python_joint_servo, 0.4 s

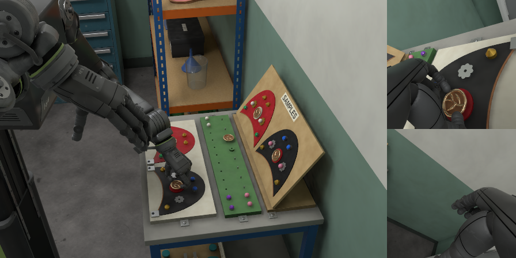R joints 37 122 -8 118 116 -70 20, 364 -390 546, 0 0 -100, 100 0 0, 81, tips 13 -10 103, 18 89 104, 3 90 105, -11 90 102, -24 88 86. L joints 8 28 -46 105 20 -53 14, 399 54 12, -4 -6 -100, -81 59 0, 20, tips 13 -17 91, 14 -60 92, 6 -38 53, -9 -36 47, -18 -35 43. Torso joints 904. Base. Camera 517 -871 923, -6 80 -60, 100 5 -2
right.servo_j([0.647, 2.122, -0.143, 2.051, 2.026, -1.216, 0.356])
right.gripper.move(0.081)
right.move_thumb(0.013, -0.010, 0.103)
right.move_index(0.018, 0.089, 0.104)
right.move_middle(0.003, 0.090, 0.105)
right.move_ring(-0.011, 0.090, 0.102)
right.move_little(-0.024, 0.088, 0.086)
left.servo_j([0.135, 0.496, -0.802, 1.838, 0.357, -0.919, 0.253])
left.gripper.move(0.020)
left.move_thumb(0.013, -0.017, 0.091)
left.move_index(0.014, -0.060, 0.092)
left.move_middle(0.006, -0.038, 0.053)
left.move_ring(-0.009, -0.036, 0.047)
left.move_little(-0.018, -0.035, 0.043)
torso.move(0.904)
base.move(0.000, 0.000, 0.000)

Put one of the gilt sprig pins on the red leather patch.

left.servo_j([0.135, 0.496, -0.801, 1.839, 0.356, -0.919, 0.253])
left.gripper.move(0.024)
left.move_thumb(0.013, -0.014, 0.091)
left.move_index(0.014, -0.063, 0.092)
left.move_middle(0.005, -0.037, 0.057)
left.move_ring(-0.009, -0.035, 0.049)
left.move_little(-0.018, -0.034, 0.045)
